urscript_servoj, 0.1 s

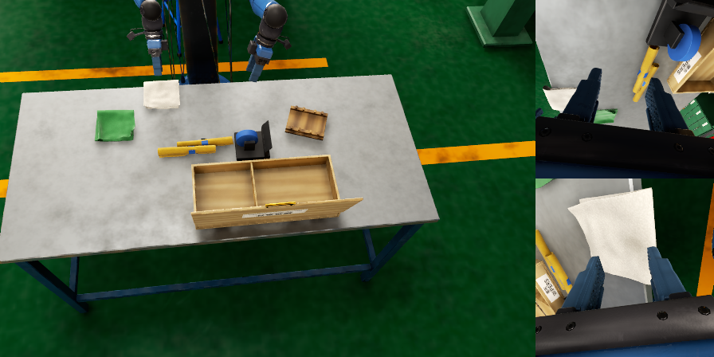R joints -22 -44 122 -18 -48 -58, 277 -192 927, 56 -3 -83, -83 3 -56, 53. L joints 1 -1 123 21 -106 -84, 456 144 1071, 24 -34 -91, 97 0 26, 54. Torso joints 836. Base. Camera 1534 -88 2312, -46 15 -88, 18 98 8
servoj([-0.3766, -0.7683, 2.1325, -0.3137, -0.8374, -1.0037]) # right
rq_move(112) # right
servoj([0.0124, -0.0122, 2.1403, 0.3667, -1.8506, -1.4739]) # left
rq_move(109) # left
set_torso([0.836])
set_base([0.000, 0.000, 0.0000])

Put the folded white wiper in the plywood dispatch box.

servoj([-0.5859, -0.8061, 2.0624, -0.5668, -0.7610, -0.6246]) # right
rq_move(120) # right
servoj([0.0118, -0.0104, 2.1372, 0.3659, -1.8499, -1.4736]) # left
set_base([0.000, 0.000, 0.0003])
